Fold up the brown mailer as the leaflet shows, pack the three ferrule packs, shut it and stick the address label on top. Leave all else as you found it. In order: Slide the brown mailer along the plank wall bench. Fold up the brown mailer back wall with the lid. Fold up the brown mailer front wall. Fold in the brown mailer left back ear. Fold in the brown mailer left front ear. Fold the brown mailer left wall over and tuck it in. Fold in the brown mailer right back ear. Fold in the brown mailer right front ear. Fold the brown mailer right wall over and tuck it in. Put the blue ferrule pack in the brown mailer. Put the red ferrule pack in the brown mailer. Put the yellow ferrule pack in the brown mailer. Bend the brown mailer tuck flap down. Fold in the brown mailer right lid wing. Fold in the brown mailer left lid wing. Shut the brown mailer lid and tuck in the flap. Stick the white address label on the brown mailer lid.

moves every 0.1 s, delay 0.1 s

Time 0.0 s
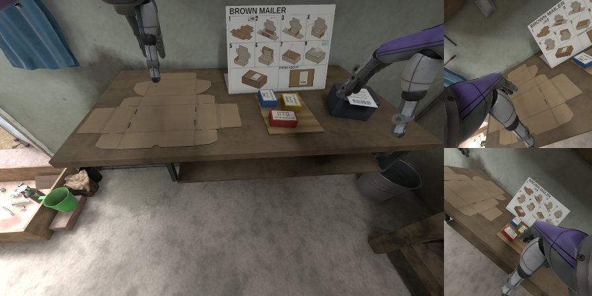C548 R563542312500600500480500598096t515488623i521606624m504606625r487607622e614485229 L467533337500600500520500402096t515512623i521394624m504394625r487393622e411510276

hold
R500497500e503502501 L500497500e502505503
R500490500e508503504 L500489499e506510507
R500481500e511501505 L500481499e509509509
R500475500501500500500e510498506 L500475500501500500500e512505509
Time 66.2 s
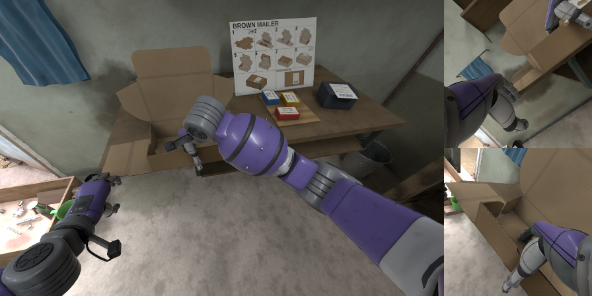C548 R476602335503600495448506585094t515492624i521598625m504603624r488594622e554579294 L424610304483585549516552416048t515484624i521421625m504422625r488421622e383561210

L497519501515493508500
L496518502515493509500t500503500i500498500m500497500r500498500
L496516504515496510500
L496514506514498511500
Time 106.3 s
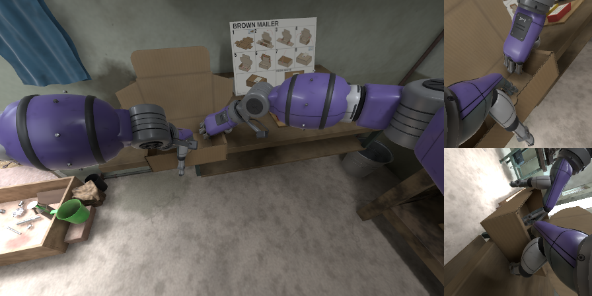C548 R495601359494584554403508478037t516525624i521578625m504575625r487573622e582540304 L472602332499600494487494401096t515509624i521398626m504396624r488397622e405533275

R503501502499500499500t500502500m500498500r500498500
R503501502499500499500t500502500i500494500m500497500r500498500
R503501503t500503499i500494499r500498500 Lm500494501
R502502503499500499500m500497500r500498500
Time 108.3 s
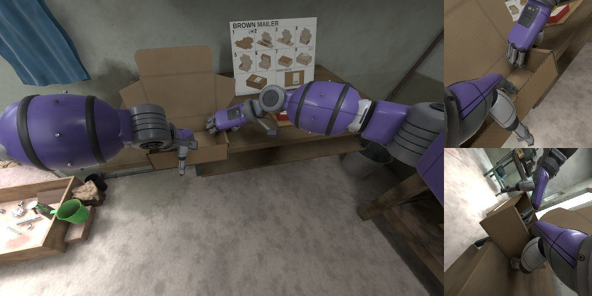C548 R498600360476587544404485477020t516535623i521571625m504570626r487568622e587547300 L472602333499600494485494401096t515509624i521398626m505392625r488397622e405533275

Rt501515495i499485497 Lm496508502
Rt501516494i499484496 Lm496509502
Rt501517493m501489496r500494498 Lm496510502
hold
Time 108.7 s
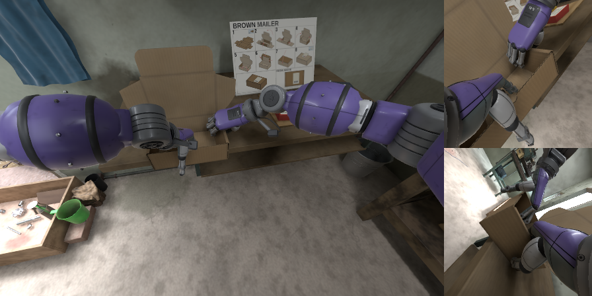C548 R498600360476586544404485477019t516536623i521570625m504569626r488567622e587547300 L472602333499600494485494401096t515509624i521398626m505393624r488397622e405533275

Rt501519492i499484495m501489496 Lm496511502
R503498502500501501500t501519492i499485496 Lm496512503
R503497502500501502500t501520492i500485496m500490497
R503496502500501503500t501521491i500485496m500490497r501495499 Lm496513503
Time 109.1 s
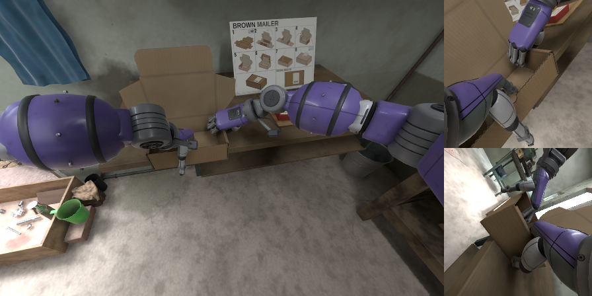C548 R499600360476586544404485478012t517538622i521566624m505566625r487565621e587547300 L472602333499600494485494401096t515509624i521398626m504393624r488397622e405533275

R502495502499501503500t501521490i500486495m500490496 Lm496513503
Rt501519491i499487496m500490497r501494498 Lm498513502
Rt501520490i499486495m500489496r500493498
R501496502501500501500t502521490i499485495m500489496
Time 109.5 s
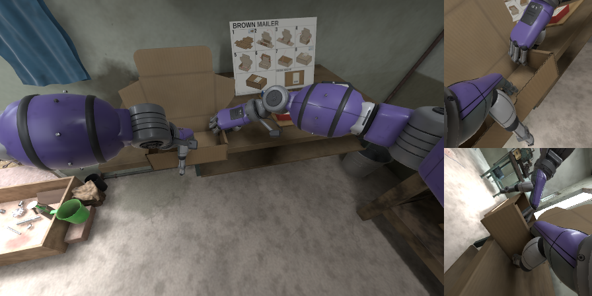C548 R499600360474586543404482478004t517543621i521561624m504563624r488564621e588548299 L472602333499600495485495401096t515509624i521398626m503395625r488397622e405533275

Rt502524488i499484494m500488495 Lm498513502
Rt502525487r501493498
Rt502526486i499483493m501487495
Rt503527486i499482493 Lm498514503
R501496503
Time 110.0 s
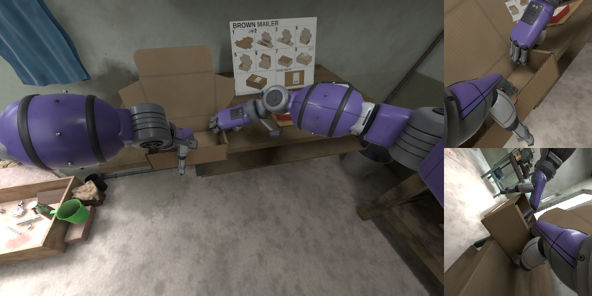C548 R499600360473586543404482477003t517543621i521561624m505562625r488564621e588549299 L472602333499600495485494401096t515509624i521398626m504396625r488397622e405533275

Rt502526486r500495498
R501498503505502499500t501519491i499486495m500489495r500496499
R500500502510502497500t500512495i499490497m500491497r500497499 Lm498515502
R500502502514502496500t499507497i500493498m499493497r500496499e506490499
R500504503515502496500t499504499i500495499r500495498
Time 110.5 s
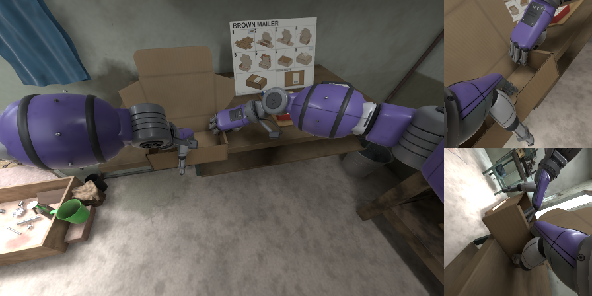C548 R499600360476584549404486477004t517543622i521561625m505562625r488564621e589547299 L472602333499600495485495401096t515509624i521398626m504396625r488397622e405533275

R500505504515502496500t499502500i500496499m500494498 Lm499515502
R500507504514501496500t498501500r500496499 Lm499515502
R500510502514501495500i499497499m500495498r500498500
R501512502514501495500
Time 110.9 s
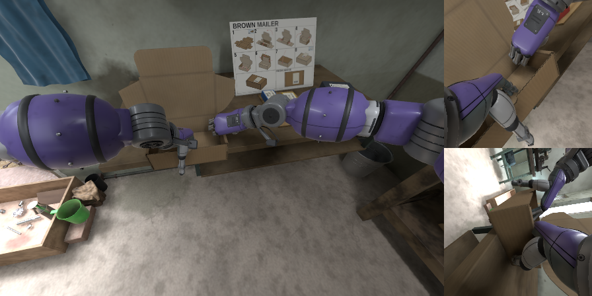C548 R499600361482572567403497477006t516540623i521561625m504560625r488561621e590544299 L472602333499600495485495401096t515509624i521398626m503397625r488397622e405533275

R502513502512501496500t500504499i500496499m500497499r500501500 Lm499514502
hold
Ri500497499
hold
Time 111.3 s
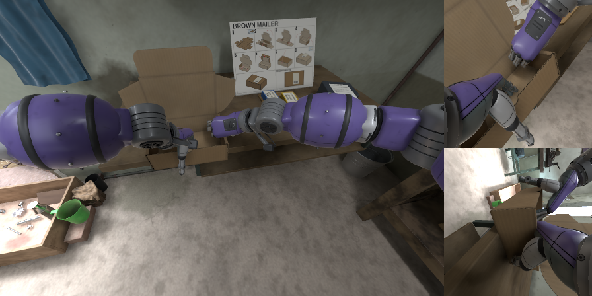C548 R498599362486567573402503479006t516539623i521560625m504560625r488561621e590546298 L472602333499600495486495401096t515509624i521398626m503397625r488397622e405533276

Rt499506498i500496499m500497499 L498510497
R504513501502499500500t500515494i500491497m500494498r500499500 L498498497m500514502
R505511500499500500500t502526487i499484494m500491496r500498500 L499483497e501485501
R506509500497500500500t504529485i499482493m501490496r500497499 L501468499m500507501e500477500
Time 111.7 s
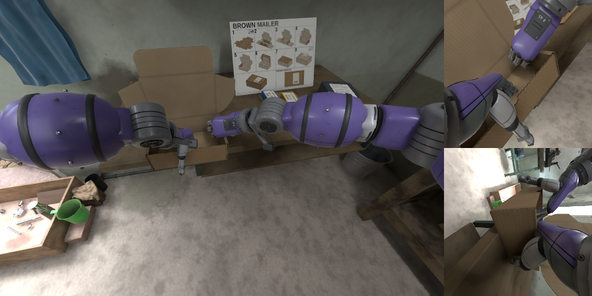C548 R498599361486568571402502478005t516540623i521560625m504560625r488562621e590545299 L472601332499600493486493401093t515509624i521398626m503403626r488397622e405533275

R506507498496500500500t504529485r500497499e501493501 L502460501m501492499e500475499
R506506497495501500500m501489495 L502461500m501487498e499478498
R506505497494501499500 L500461500e499478497
R507504502495500499500 L485468496m500494499
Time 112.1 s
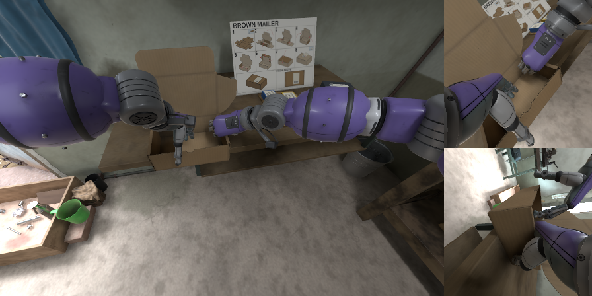C548 R500600360487574565402500480004t515541623i521559625m504559625r487560620e590541299 L472584332499600490487490401095t515509624i521398626m504401626r488397622e404521274

R509504509 L464479489
R510504513499501500500 L451484485
R510504515 L449486485
R507504510 L467491490
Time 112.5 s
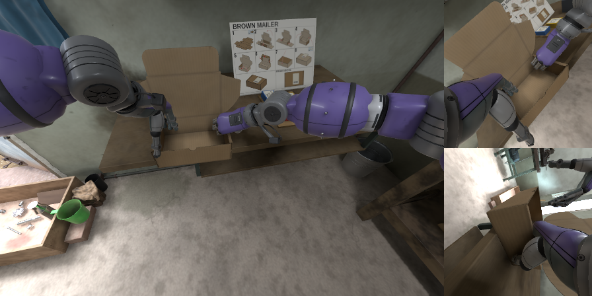C548 R503600363487576563402500480003t516541623i521560625m504559625r487560620e590541299 L460576328499600490487490401096t515509624i521398626m504397625r488397622e395520265

L487496496
hold
hold
hold
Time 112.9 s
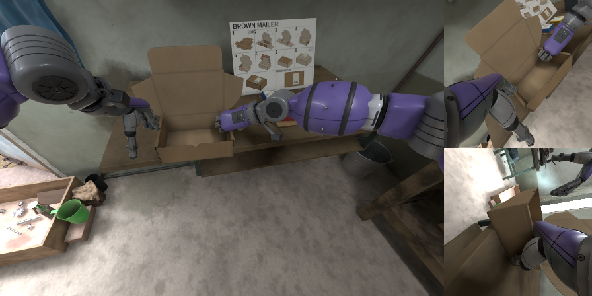C548 R505600366487576564402500480003t516541623i521560625m504559625r487560620e590541299 L451573325499599490486490401096t515509624i521398626m504397625r488397622e390520258

B506496500
B516489500
B528480501
B537474501
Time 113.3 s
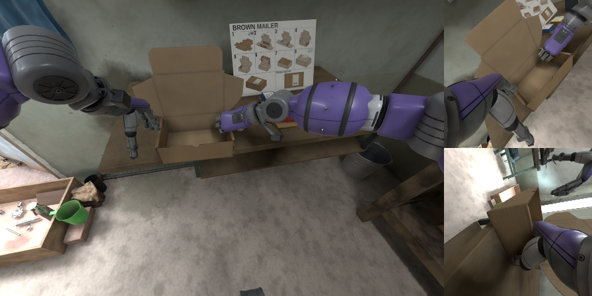C548 R505600366487576564402500480003t516541623i521560625m504559625r487560620e591541302 L451573325499600490487490401096t515509624i521398626m504397625r488397622e391520261

B541472501
B537475501
R500504500 B527481501
L498500498500501500500 B515490500
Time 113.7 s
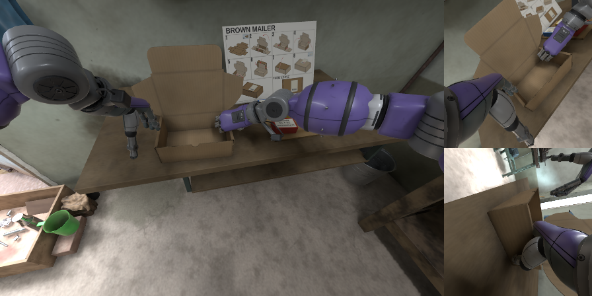C548 R504600365487576563402500480003t516541623i521560625m504559625r487560620e591541300 L451574325499599490487489401096t515509624i521398626m504397625r488397622e390520258

L499499498
hold
hold
hold
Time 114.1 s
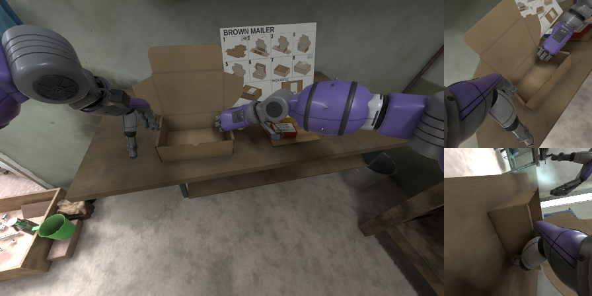C548 R505600366487576564402500480003t516541623i521559625m504559625r487560620e590541299 L451574325498599490486489402096t515509624i521398626m504397625r488397622e390520258

Ri499481492m500490496
hold
hold
R500500500500500500500t502520491i498487495m501493498
Rt500506498i499496499m501498499r500499500
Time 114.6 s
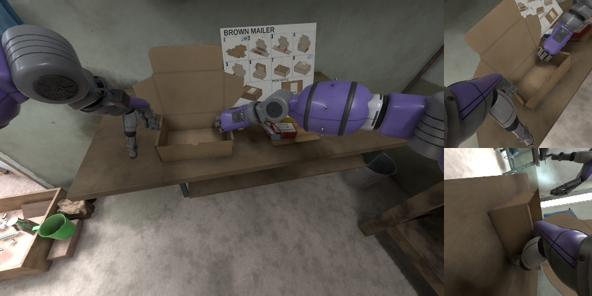C548 R505600366487576564402500481003t516541623i523559625m503559625r487559620e590541299 L451574325498599490486490402096t515509624i521398626m504397625r488397622e390520258

Rt500499500i500501500m500501500r500501500
Rt500499500r500502500
Rt500499500i500502500m500502500r500503500
Rt500498500i500502500m500502500r500503500
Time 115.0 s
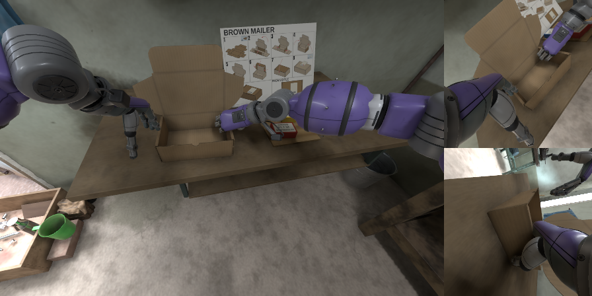C548 R505600366487576564402500481008t516539623i522561625m503561625r487561620e590541299 L451574325498599490486490402096t515509624i521398626m504397625r488397622e390520258

Rt500491500i500506500m500506500r500506500
Rt499486501i499510500m500509500r500509501
Rt499489501i499507500m500506500r500506501
Ri499502500
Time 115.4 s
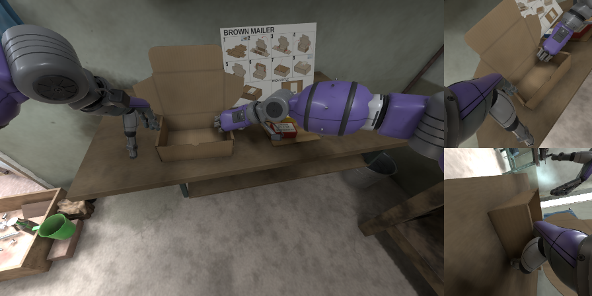C548 R505600366487576564402500481021t516531624i522567625m503566625r487567621e590541299 L451574325498599490486490402096t515509624i521398626m504397625r488397622e390520258

Rt500498500
hold
R500499499t500496500i500502500m500503500r500503500
R500494494499502500500t500491500i500508500m500508500r500508500
R501489488498504500500t500490500i500509500m500510500r500509500
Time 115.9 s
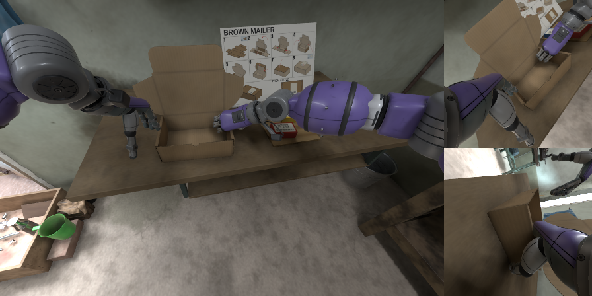C548 R505600366487576564402500480031t515524624i521570625m503570625r487571621e590541299 L451574325498599490486489402096t515509624i521398626m504397625r488397622e390520258

R502487486497505499500i500507500
R502487487496506500500t500499500i500501500m501501500r500501500 L497499501501500500500t500495501i500501500m500503500r500502500
R502484489494509503500t500495500i500505500m501504500r500505500 L485495505506499499500t500489501i500507500m500509500r500508500
R503481491492511505500t500490500i500510500m500509500r500510500 L473492509510498497500t500487501i500509500m500512500r500511500
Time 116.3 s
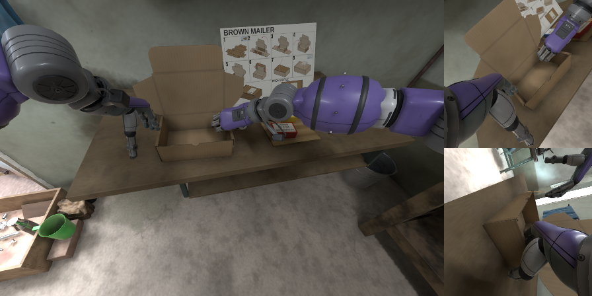C548 R506595360492579561401499489048t515516624i521578625m504579625r487579621e594537297 L450573325499600491486491401092t515507624i521400626m504399625r488398622e388520255

R502481492491512506500t500485500i500515500m500515500r500515500 L467491510512498496500t500490500i500507499m500512500r500511500
R503481493491512506500t500483500i500517500m500517500r500517500 L466491511513498497500t500492499i500508499m500512500r500511500
R503482494491512506500t500482499i500516499m500518500r500517500 L467491511513498497500t500491499i500510499m500512500r500511500
R503482494491512506500t500487499i500511499m500513500r500510500 L467491510513498497500t500490500i500511500m500512500r500511500
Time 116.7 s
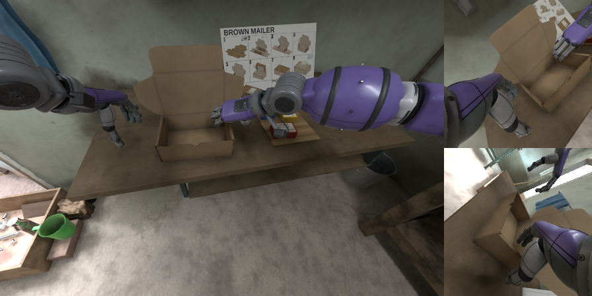C548 R507587357495585552401491505078t515501624i521594626m504593625r487594622e597536295 L438570330503600507488507401068t515494625i521410626m504413625r488411622e383523246

R503481494491512507500i500506499r500507500 L467490510513498497500t500489500i500512500m500511500r500512500
R503482494492511506500 L470491510511498497500t500491500i500510500m500505500r500505500
R502490496495506503500 L482495506507499498500t500498500i500505500m500503500r500505499
R501497499498502501500 Lt500498500i500503500
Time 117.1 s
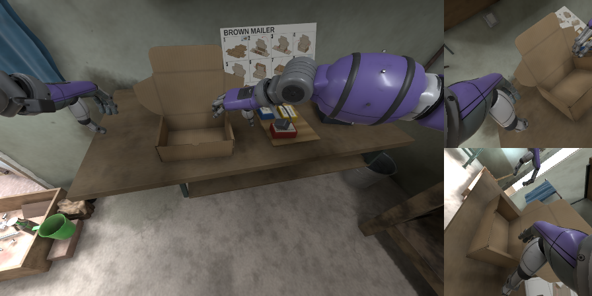C548 R509579353495591541405484525096t515488623i521605624m504606625r487607622e599534294 L424565335507596526492526404040t515481624i521426625m504426625r488424622e379527235

Re499496501 Lt500497500i500502500m500502500
Lt501486498i500508499m500505499r500501500e501496502
Lt500497500i500502500m500501500
L500500500t500502500i500499500m500499500
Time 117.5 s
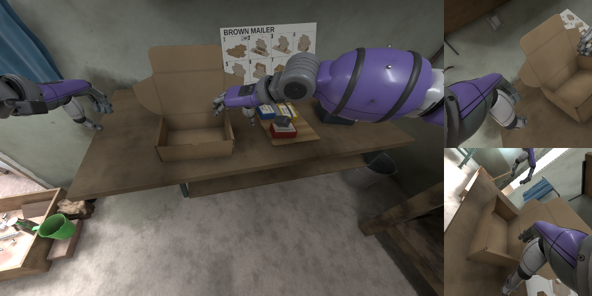C548 R509579353495591540405483526096t515488623i521605624m504606625r487607622e599533293 L423565335507596527492527404033t515477624i521429625m504429625r488427621e379526234

hold
hold
R500500499
R500499498 L500499499
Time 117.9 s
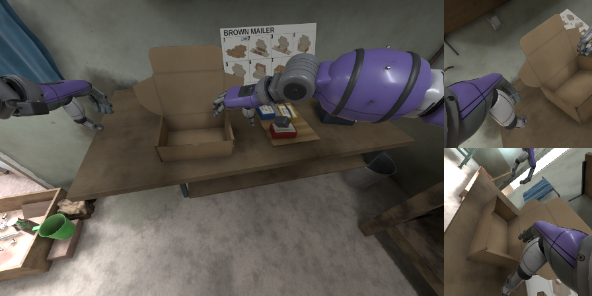C548 R509579353495591540405483526096t515488623i521605624m504606625r487607622e599533294 L423566335507596527492527404035t515478624i521428625m504428625r488427621e379526234

R500499498
hold
hold
R517495503498507501500
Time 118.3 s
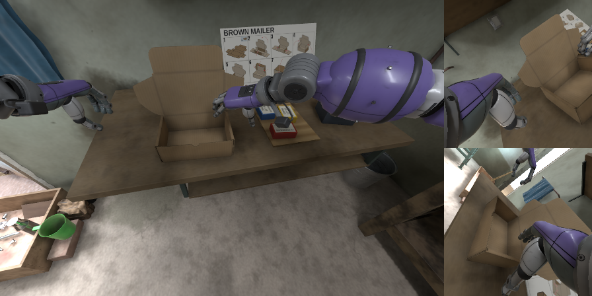C548 R508579353495591540405483526096t515488623i521605624m504606625r487607622e599533293 L423565335507596527492527404036t515479624i521428625m504428625r488427621e379526234

R535490505495514502500
R543488505493517503500
R541489506493518503500
R533489511494518503500
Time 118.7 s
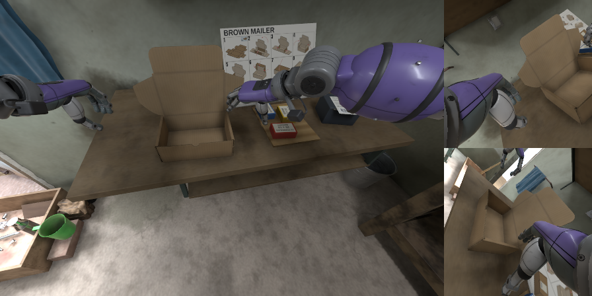C548 R520576354499594535411483542096t515488623i521605625m504606625r487607622e605532288 L423565335507596527492527404036t515479624i521428625m504428625r488427621e378526234

R523490516494517503500
R511491522494517503500
R501493526493517503500
R497493528494517502500e481493520
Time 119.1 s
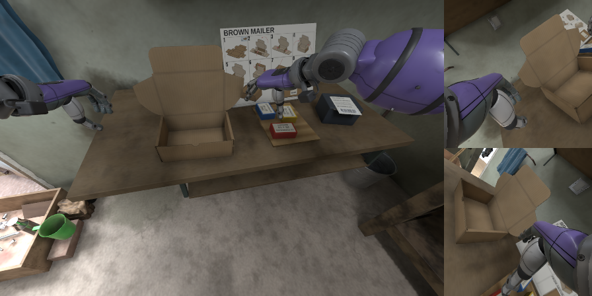C548 R531572360502597526426484565096t515488623i521605625m504606625r487607622e606530286 L423565335507596527492527404036t515479624i521428625m504428625r488427621e378526234

R497493529494518502500
R498493529494518503500
R497492529494517503500
R498493529494517502500
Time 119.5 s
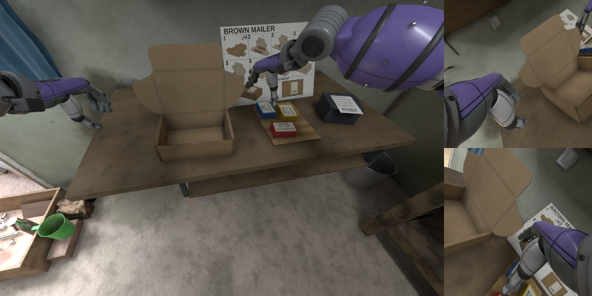C548 R530568372503599515446489583096t515488623i521605625m504606625r487607622e598527295 L423564335507596527492527404036t515479624i521428625m504428625r488427621e379526234

R499495529494517502500
R507504528495516503500
R518514526496514502500
R529524524496512502500
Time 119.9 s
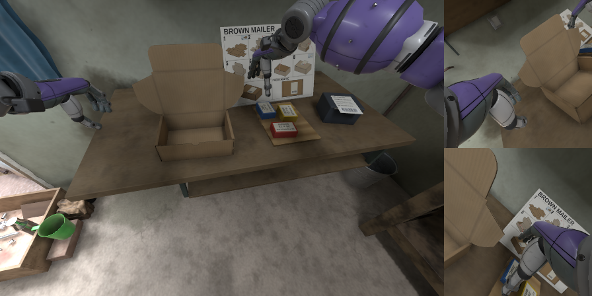C548 R530566384502600505468496595096t515488623i521605625m504606625r487607622e587526302 L423564335507596527492527404036t515479624i521428625m504428625r488427621e379526234

R532527522497511502500e495508502
R522519513
R508507505500502500500
L500501499
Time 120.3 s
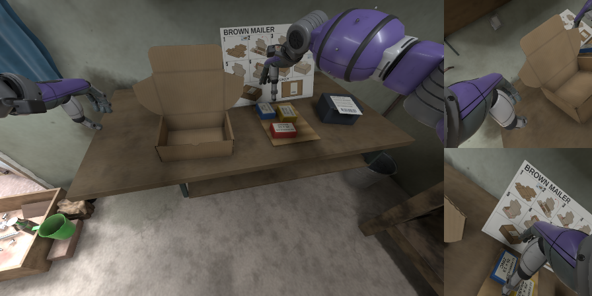C548 R541576392499600500482500598096t515488623i521605625m504606625r487607622e584530303 L423565335507596527492527404036t515479624i521428625m504428625r488427621e378526234

hold
hold
hold
R502521503
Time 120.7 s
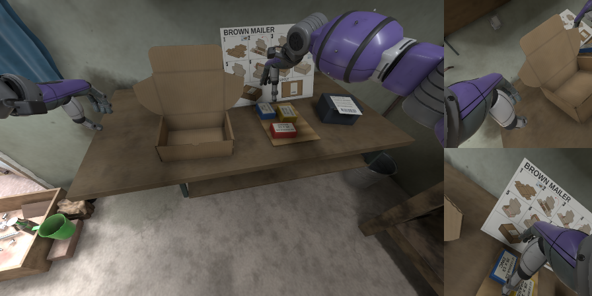C548 R541577392500600500482500598096t515488623i521605625m504606625r487607622e584530304 L423565335507596527492527404036t515479624i521428625m504428625r488427621e379526234

R503541505
R503545504
R501534503
R500527501
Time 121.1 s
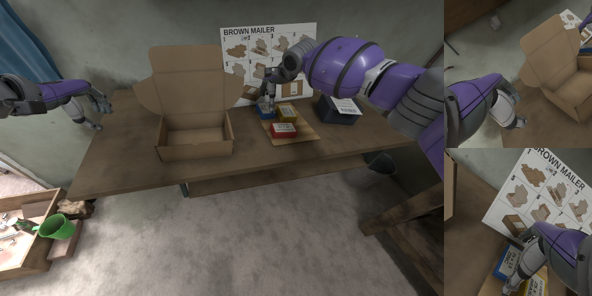C548 R542591394500600500482500598096t515488623i521605625m504606625r487607622e582536304 L423565335507596527492527404036t515479624i521428625m504428625r488427621e379526234

R500523500
R500514500
hold
hold
